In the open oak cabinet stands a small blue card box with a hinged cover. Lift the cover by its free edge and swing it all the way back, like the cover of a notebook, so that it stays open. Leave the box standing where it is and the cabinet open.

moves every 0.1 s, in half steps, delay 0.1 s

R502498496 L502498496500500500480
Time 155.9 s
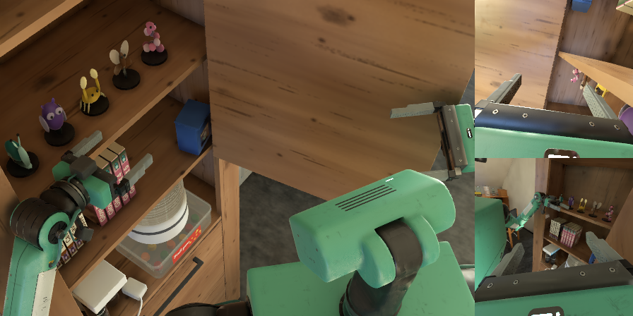C552 R564691411401509496493469595110e680755400 L440706422550512586414504550110e396773320

L511500496501502498500
L522504495500508496500
L540508494500514491500
R501500498 L559512492500520485500
L573516490501526483500
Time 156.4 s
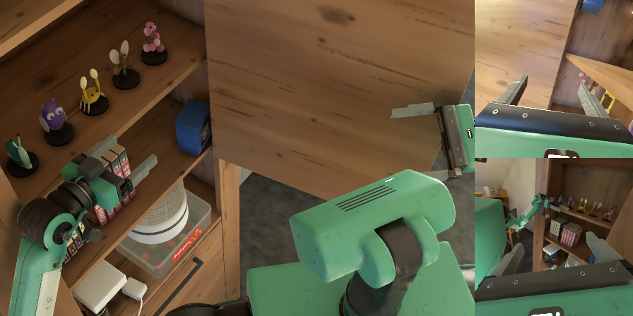C552 R564691411401510496493469595110e680755400 L448708422559508581419509558090e398776321

L578518488502528481500
L578520488501528478500
L580522489501530478500
L578524490501530478500
L573524490499528478500
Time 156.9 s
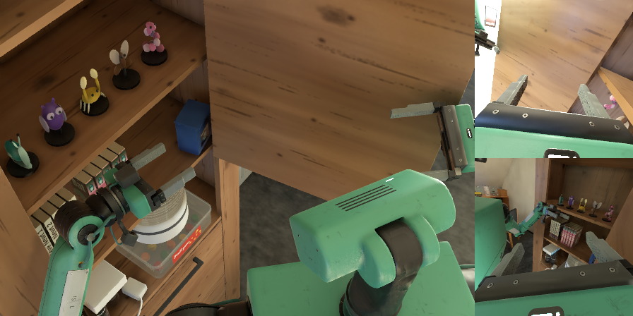C552 R564691411401509496493469595110e680755400 L467713420577496564438521576090e404785325

L568526492498526475500
L565528493498524475500
L557528496497522474500
L552530498496520471500
L544530501492518470500
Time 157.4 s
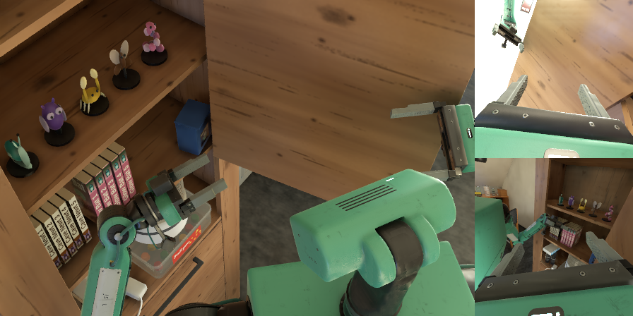C552 R564691411401509496493469595110e680755400 L485721419586477546463534586090e420799330

L536530504490514469500
L526530506488510468500
L517528506488508468500
L509526509486506469500
L504526511484502468500
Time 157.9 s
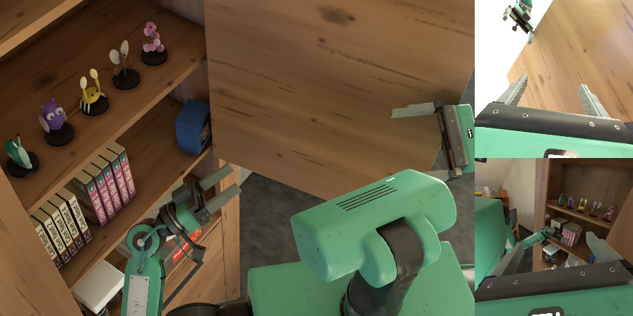C552 R565691411401509496493469595110e680755400 L493730421580454540487552585090e444812325

L498526514483500470500
L495524515481498469500
L491522515480498471500
L486522516480496471500
L483520517480494473500
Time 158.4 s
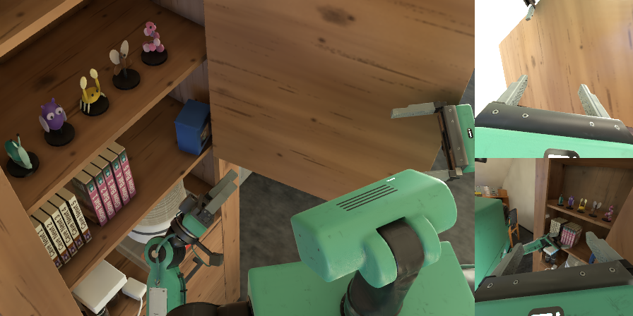C552 R565691411401509496493469595110e680755400 L492737426564442550503567574090e459816317

L483520518478494472500
L481520518478494472500
L480520519478494472500
L477520520477492474500
L475518519477492474500
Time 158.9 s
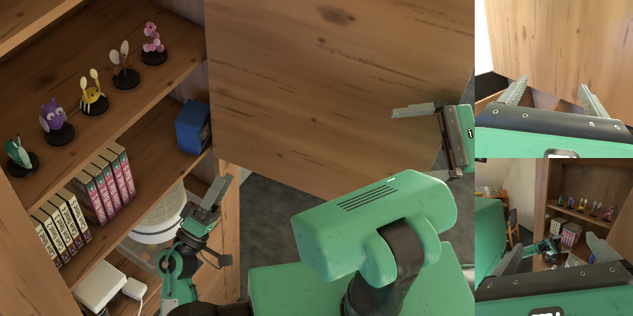C552 R565691411401509496493469595110e680755400 L487743432545440566518578560090e467816311

L475518519477492474500
L475520519476490476500
L475518519476490476500
L475518521476492476500
L476518522476492476500
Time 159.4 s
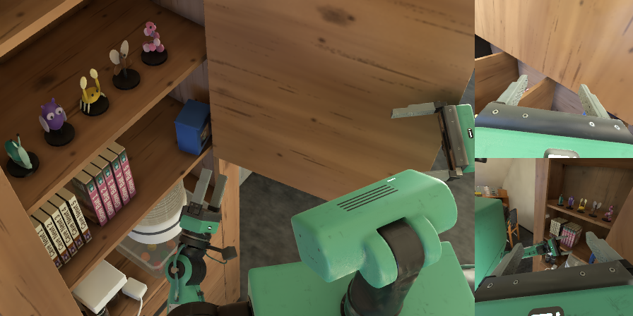C552 R565691411401509496493469595110e680755400 L481748438526448581533584544090e464815308

L476518522475490477500
L475516521475490477500
L475516521474492475500e394472528
L476518524474492475500e402470536
L477518525475490477500
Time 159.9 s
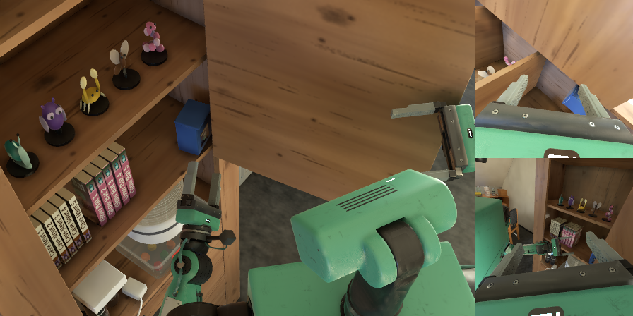C552 R565691411401509496493469595110e680755400 L474753445509464593549583527090e440809313

L479518526473490478500
L480518524473492478500
L480518524473492477500
L482516525473492477500
L484516525473492477500
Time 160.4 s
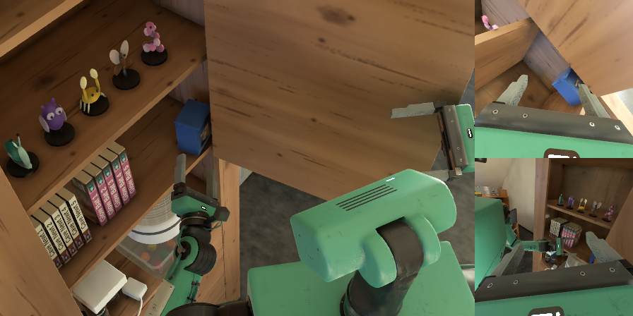C552 R565691411401509496493469595110e680755400 L469758452496485599563577514090e430805322

L485514526475492477500
L487514527473492477500
L489514528473494477500
L492514532476494476500
L494512532476492476500
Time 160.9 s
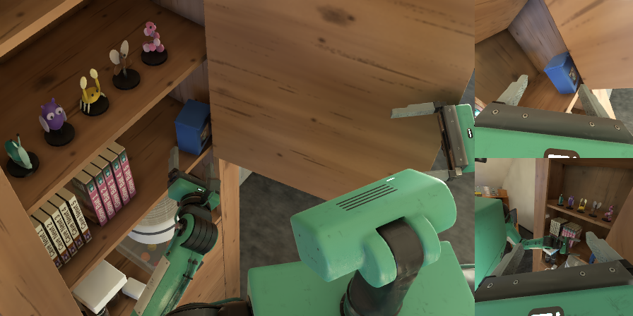C552 R565691411401509496493469595110e680755400 L466762461489513599579561501090e429804339

L496510531476494476500
L500508529480496477500
L502504525484496482500
L503502517489498486500
L503500508493498490500
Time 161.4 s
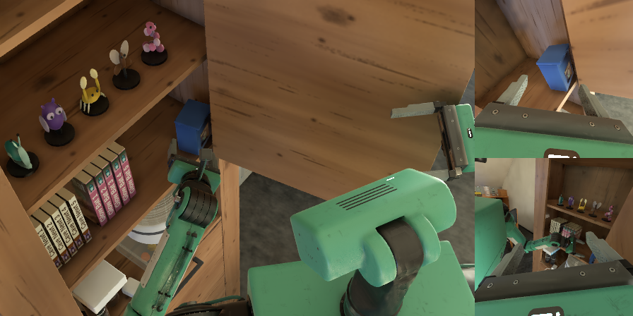C552 R565691411401509496493469595110e680755400 L466764469489531594589545496090e434804353

hold
L499498497500500500500
hold
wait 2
L496498498
L495498496
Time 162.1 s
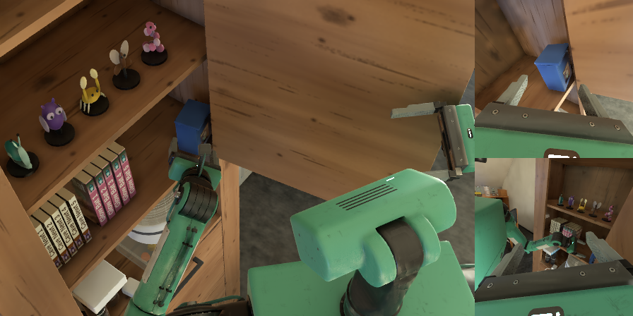C552 R565691411401509496493469595110e680755400 L466764469489532594590543496090e435804354

hold
hold
hold
L496498514500502500478
L493498530502504501500
